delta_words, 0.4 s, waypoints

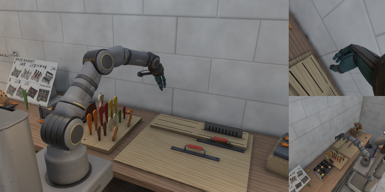R 96 424 1170, 25 97 5, 26 -12 96, 17, tips 13 25 105, 18 55 106, 4 54 106. Base. Camera 657, 0 38 93, 100 -1 0

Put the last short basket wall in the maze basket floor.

R right 33 near 3 cw 6 close 1t500499500i500500500 B500500500
